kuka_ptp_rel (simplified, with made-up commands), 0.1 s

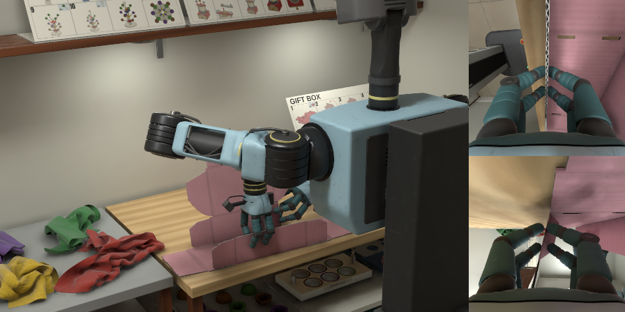R joints 53 40 -78 78 -50 44 5, 509 -42 42, 7 87 -49, -100 8 0, 4, tips 19 -12 126, 19 8 126, -19 8 126, -19 -16 128. L joints 97 35 -118 114 -92 66 73, 381 108 51, -5 1 -100, 100 -8 -5, 0, tips 19 5 130, 19 -7 130, -19 -7 130, -19 5 130. Torso joints 738. Base. Camera -971 953 827, 82 -47 -32, -51 -86 -3

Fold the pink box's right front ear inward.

R: PTP_REL {A1 0.14, A2 -0.11, A3 0.15, A4 -0.46, A5 0.11, A6 0.41, A7 -0.13}
R: GRIP(45.0)
R: SET_thumb({thumb_x 0.0, thumb_y -0.7, thumb_z 1.0})
R: SET_index({index_x 0.0, index_y 7.3, index_z 1.0})
R: SET_middle({middle_x 0.0, middle_y 7.4, middle_z 0.9})
R: SET_ring({ring_x 0.0, ring_y -5.1, ring_z 0.3})
